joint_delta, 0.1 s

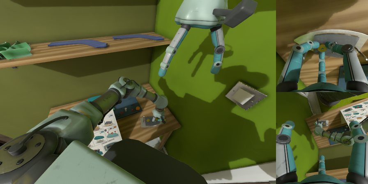R joints 160 -2 -133 83 -43 99 108, 383 24 619, 0 0 -100, 0 100 0, 142, tips 0 -82 147, 71 41 147, -71 41 147. L joints 76 10 -118 69 105 -67 60, 526 60 37, 0 0 -100, -93 37 0, 20, tips 0 18 146, 15 -8 145, -16 -10 146. Torso joints 461. Base. Camera 101 35 745, 65 30 -70, 42 -91 0

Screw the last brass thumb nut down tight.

L491499506492495498445485t500489495i487507493m514509492 B500500500
